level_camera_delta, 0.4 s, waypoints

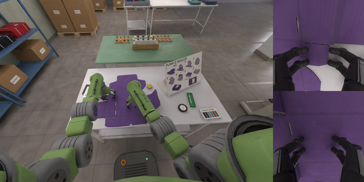R -18 750 411, -1 100 1, -99 -1 -13, 76, tips 19 -46 147, 18 45 146, -18 45 147, -18 -47 146. L -245 765 502, 17 98 3, -98 17 -13, 48, tips 19 33 130, 18 -32 131, -18 -31 130, -18 32 130. Base. Head -7 53. Camera 768, 0 80 60, 100 0 0

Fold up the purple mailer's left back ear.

R501514498499500499503t500501500i500502501m500504500r500504501 L507489502501500497499t499498501i500500500m500500500r500500500 B500500500
